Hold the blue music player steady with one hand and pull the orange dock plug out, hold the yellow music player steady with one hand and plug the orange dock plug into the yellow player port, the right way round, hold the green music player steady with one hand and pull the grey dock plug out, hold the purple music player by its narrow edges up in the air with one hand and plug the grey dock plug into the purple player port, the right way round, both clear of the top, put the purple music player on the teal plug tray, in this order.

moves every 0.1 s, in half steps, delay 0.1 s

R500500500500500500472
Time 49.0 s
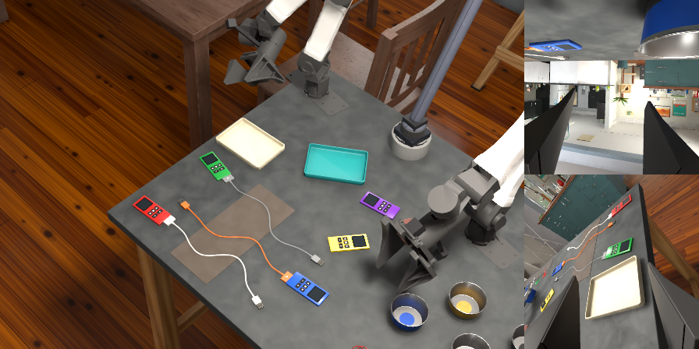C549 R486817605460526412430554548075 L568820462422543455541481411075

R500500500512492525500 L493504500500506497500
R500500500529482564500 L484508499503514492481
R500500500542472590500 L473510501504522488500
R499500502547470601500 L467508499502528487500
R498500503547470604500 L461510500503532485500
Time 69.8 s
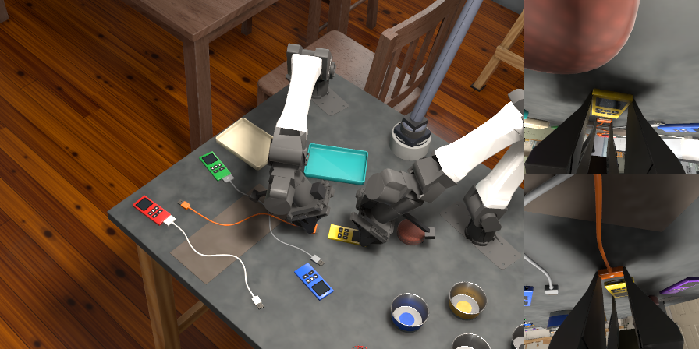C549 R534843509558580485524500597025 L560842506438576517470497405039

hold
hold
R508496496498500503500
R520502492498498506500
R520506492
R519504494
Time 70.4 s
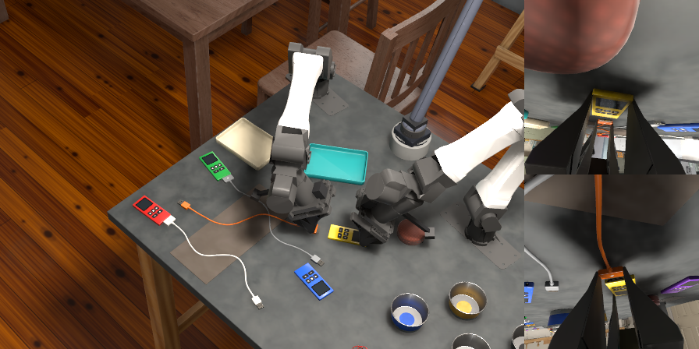C549 R535843509556581485524501597025 L560842506438576517470497405039

R516502494
R514498498
R510496497
hold
hold
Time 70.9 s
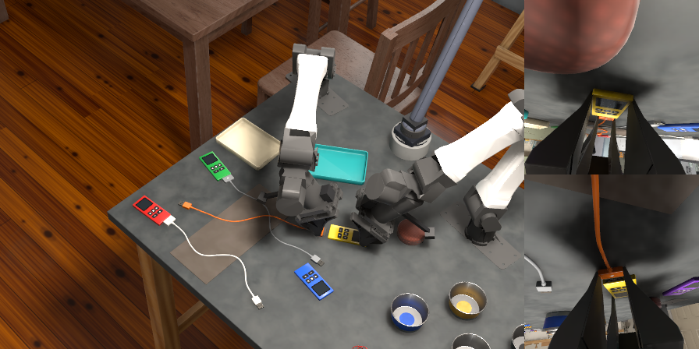C549 R539844508556582485524502597025 L560842506438576517470497405039

hold
R505494496498500499500
R509492494
R512492494
R512494494
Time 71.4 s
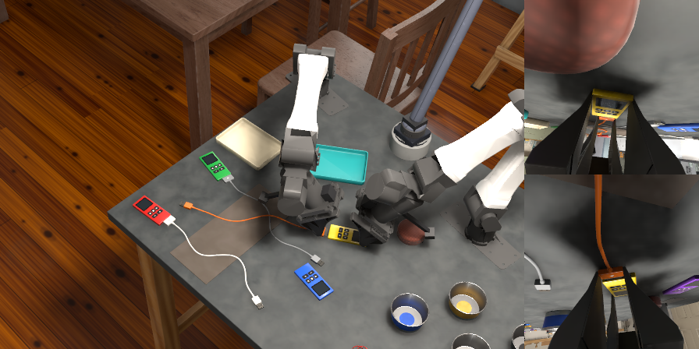C549 R539843507556581485524502597025 L560842506438576517470497405039

R511496495
R513496495498500499500
hold
hold
R523494492495496494500 L503510500
R538488488492494490500 L499508502500500500500
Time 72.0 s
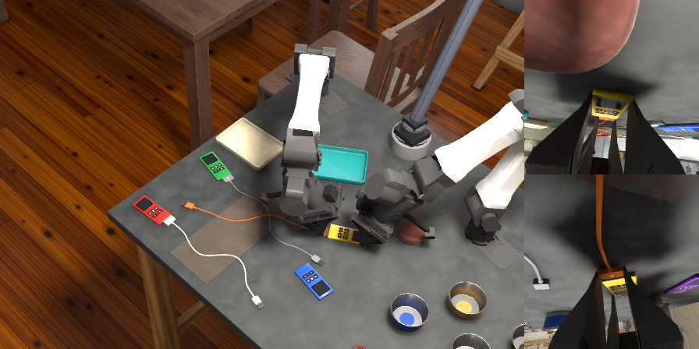C549 R540843507556582485525501597025 L560842506438576517470497405039

R564482486491490481500 L494506501500502503500
R594476485490484473500 L487504501501504506500
R619466483488480462500 L481502506500504507500
R646456483484476452500 L475500507500506510500
R668446483482472446500 L471498507501506513500
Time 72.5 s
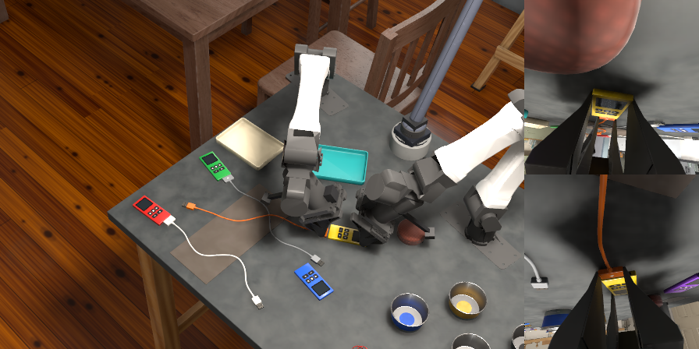C549 R542843507557580484524502597025 L560842506438576518470498405039

R688438485482468439500 L465496508501506516500
R687438487
R680438487
R650450488484474452500 L471498507501506513500
R615462490488480465500 L479500505499504509500
R579476492492486477500 L488504504499504504500
R543486494495492489500 L499508502500502500500
R508494499497498500500 L520522499500500490500
R478502504500502510500 L540534501499500480500
R473504503502502511500 L545536502499500477500
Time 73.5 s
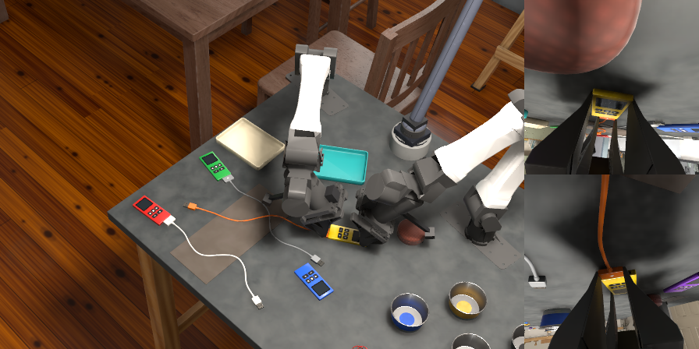C549 R542843507557581484524502597025 L561842505438577517471498404039

R476504503 L543536501
R481502503501502508500
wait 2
R494502501500500503500 L526524498499500487500
R507498500500498500522 L508512499499500494500
R503498500498500499500 L507510500500502497500
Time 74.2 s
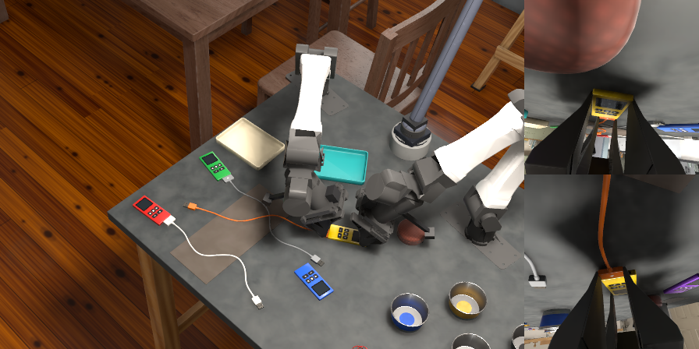C549 R541843507556581485523502597029 L560842506438576517470498405039

R501498498 L507510497
hold
R500492500
R493478500
R489460502
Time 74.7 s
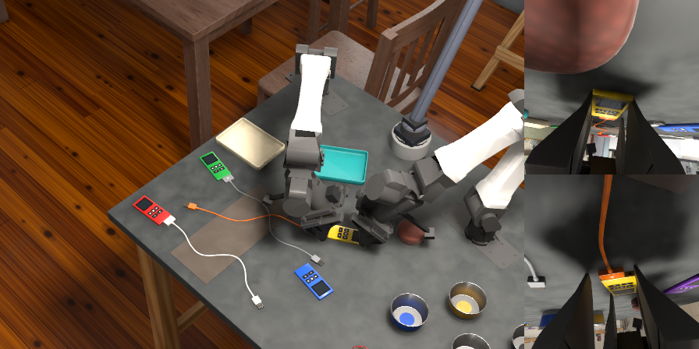C549 R541843507557581484524502597047 L560842506438576518470498405039

R482440502
R479438502500502500500
R483454503
hold
hold
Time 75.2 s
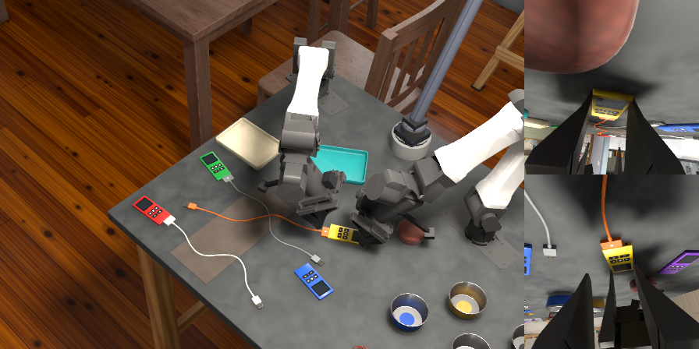C549 R538832507556581484524503597047 L560842506438576518470498405039

hold
R475498514498506499500 L507510500498500496517
R451496532498514499509
R429496553498520499500 L504504498500500497500
R420494561498522499500 L503496500
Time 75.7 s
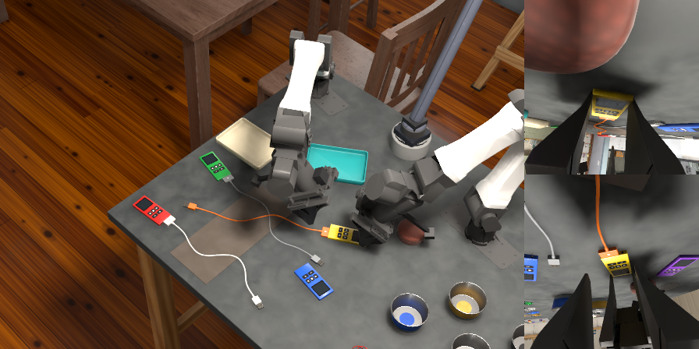C549 R532832511556581481530502595056 L560842506438576517470497405039

R419492568498524499500 L494472508498504499500
R419492568498526499500 L481444513498506499506
R421494567498524499500 L453436528499514502500
R420496569498524499500 L430448541500520500500
R419498570498526499500 L416472551500524497500
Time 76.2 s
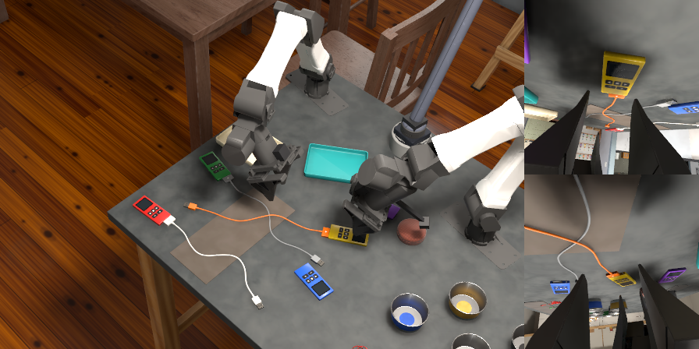C549 R511832528551581469549502587056 L554833510439577521464497407047

R416496571498526499500 L408486555500524497500
R419496570498524499500 L411496557500524497500
R421496571498524499500 L413500559500524497500
R421496574498526499500 L414504557498526496500
R417498574498526499500 L409504556498526496500
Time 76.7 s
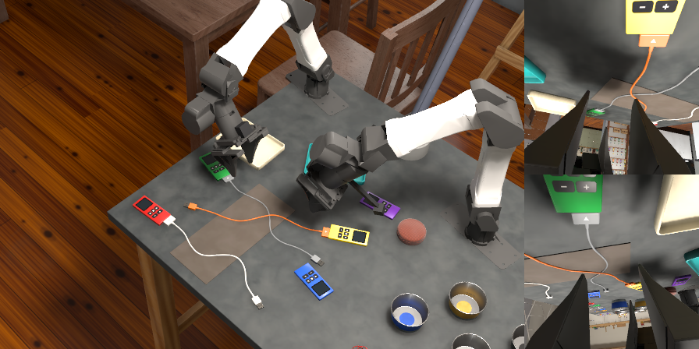C549 R490832546543580459567502574056 L531830523445577532446497416047

R415504572500526497500 L409504556500526497500
R420510569500524497500 L411504557500524497500
R434516556500520497500 L409506556500524497500
R455518540500514497500 L409506556498524496500
R478512521 L411510555498526496500
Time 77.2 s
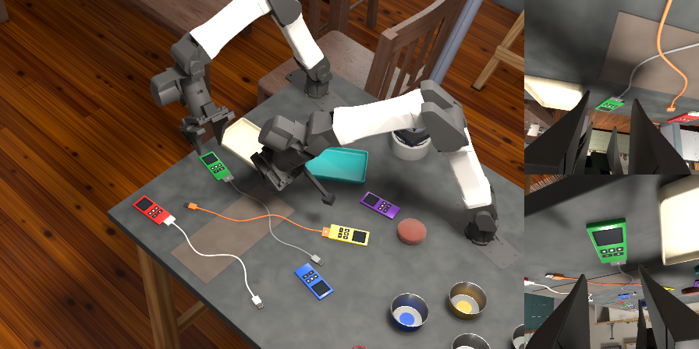C549 R471834562534580450581502559056 L507830536453577542430496429047

L416516554498524496500
R497500500 L436522543498520496500
L457526531498514496500
L483526517499508494500
L497518508
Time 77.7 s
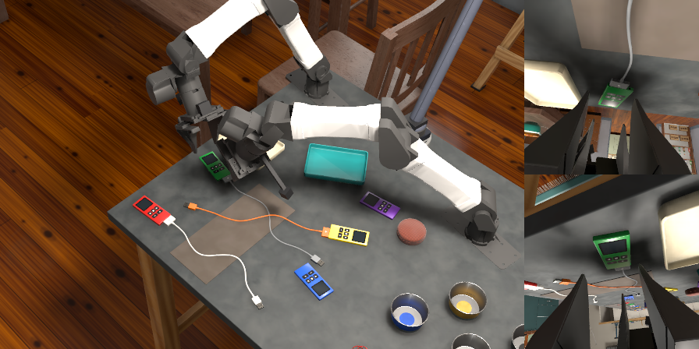C549 R469835563534580450582501557056 L489832546460578548419495441047

L503508502500502497500
hold
L501500506
R500504500
R501518506503502500500
R505536511506504499500
R504544515506506499500
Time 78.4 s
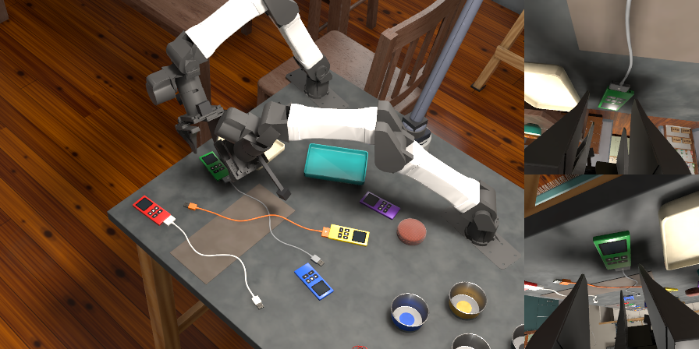C549 R469836563534580450582501557056 L489833546461579548419496441047

R503540510
R500532503
R500524503
R499520504
R500518503
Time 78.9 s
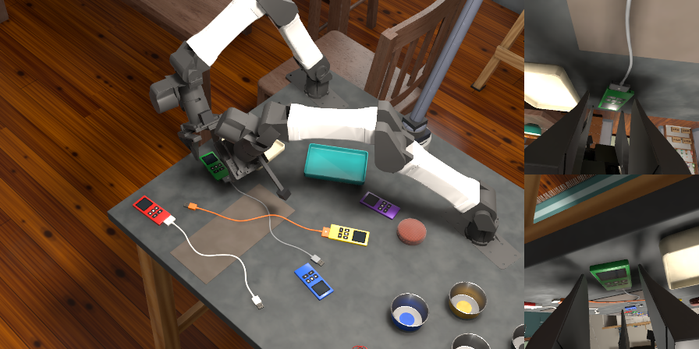C549 R470844565533581451583500556056 L489833546461579548419496441047

R499514502
R497512505501502498460
R498512503501502498460
R499512502503502500460
R499512502503502500490
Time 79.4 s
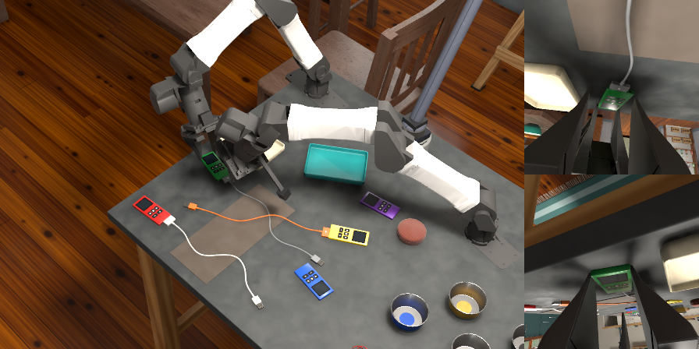C549 R470845565533581451583500555039 L489833546461579548419496441047

R497514505503502500490
R497514505503500500490
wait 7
R503496500502496501500 L497502505502502501500
R506480495500492503500 L493504507
R507480493499488504500 L492504514502504504500
R507486493499488504500 L493506507
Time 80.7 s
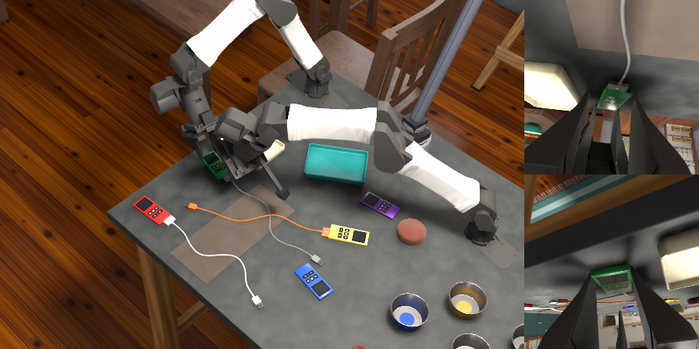C549 R471843564535580452582500558039 L488833547461578549419496442047

R505494496500490503500 L495508507
R500502497500492503500 L497506505
R500508497 L497504505502502501500
R503514500
R503514500
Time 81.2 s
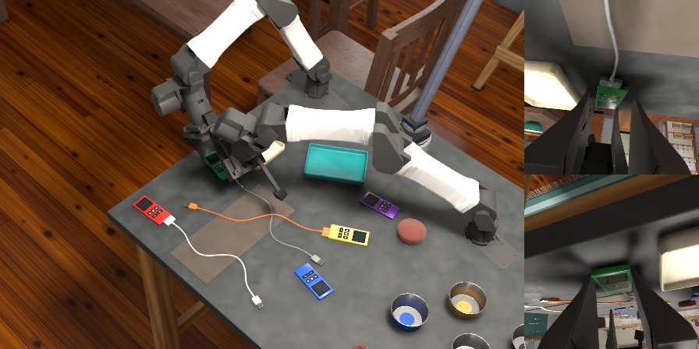C549 R472844564536581454578501563039 L487834547460577550419495442047

R504514501
R503510500
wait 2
L496514512500500497500
L492524519
L492532519500498497500
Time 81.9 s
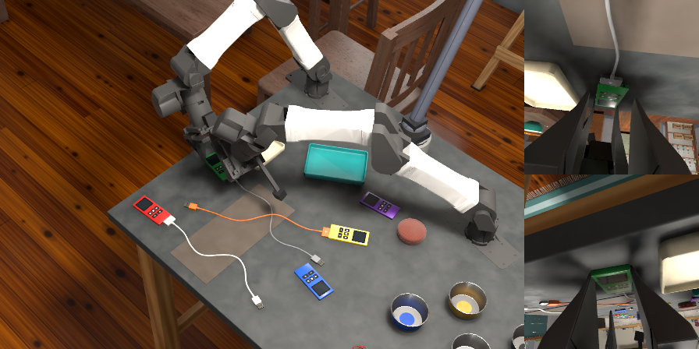C549 R472845564536581454578501563039 L486835549460577550419495442047

L496530512
L497522508
L498518503
L499518502
L502520501
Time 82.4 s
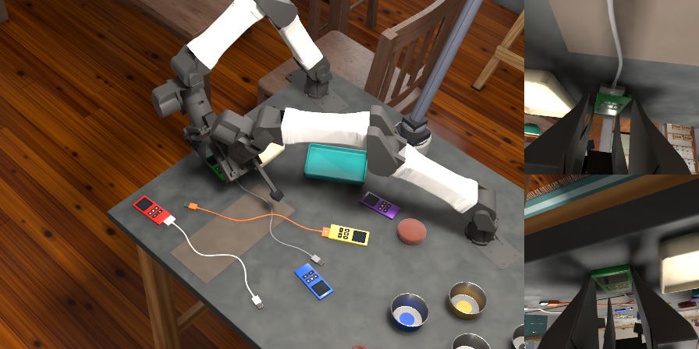C549 R472845564536581454578501563039 L485839551460577550419496442047

L503524502
L502526504
L502518501498500499460
L499512502500500500460
L500512500498500499462
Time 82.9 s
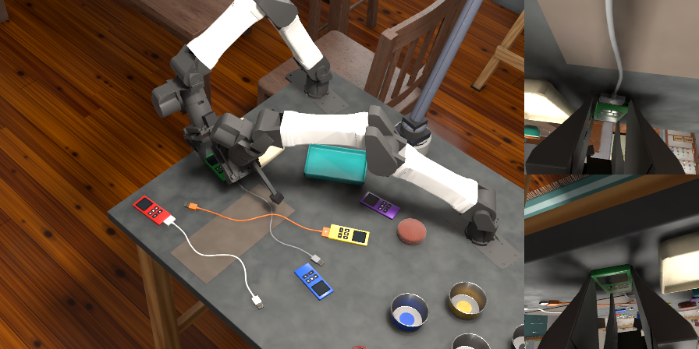C549 R472845564536581454578501563039 L485841551460577550419496442028

L500512503498500499500
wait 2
R496526517509498501500 L518522478492496490500
R490544535519500504500 L535532456488490479500
R487558547527498507500 L555546439480488469500
R484570562534498507500 L573558417475484458500
R484572565536498508500 L591564395468480451500
R484572565 L601572383464478443500
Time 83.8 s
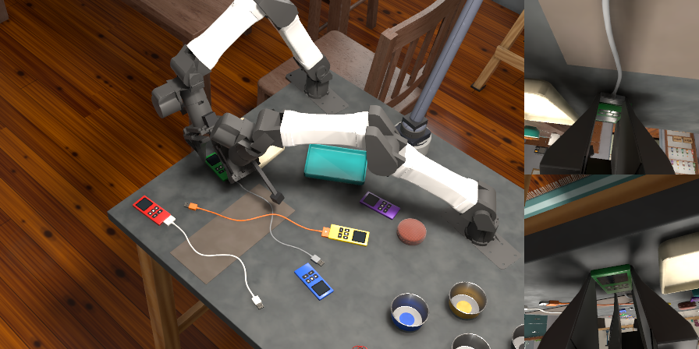C549 R471845565536582455578501562039 L486842548462579547420497440025

L587572407471482451500
L575568431477488460500
R486566558531498507500 L558558452486494471500
R489560551528498505500 L546546462490496479500
R489554544525498506500 L536534469496498485500
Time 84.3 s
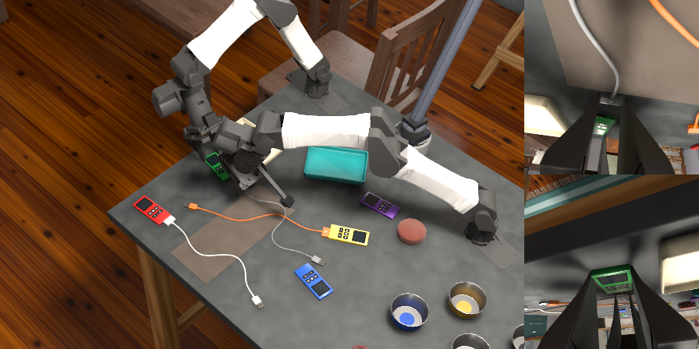C549 R471845565536582455578501562039 L491842540466585540423499436025

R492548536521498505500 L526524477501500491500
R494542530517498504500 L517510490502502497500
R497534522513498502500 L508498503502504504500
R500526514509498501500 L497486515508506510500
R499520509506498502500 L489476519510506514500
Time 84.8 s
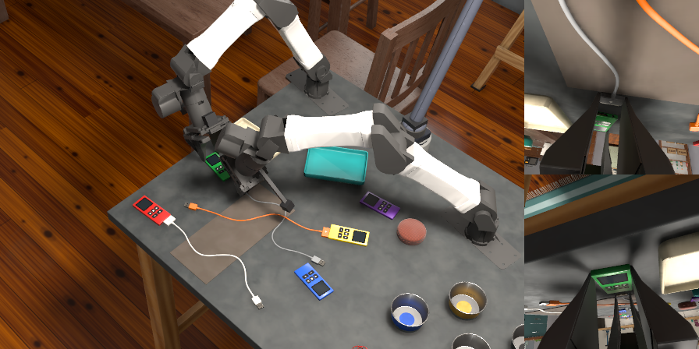C549 R472845564536581454578501563039 L491842541464582545421498439025

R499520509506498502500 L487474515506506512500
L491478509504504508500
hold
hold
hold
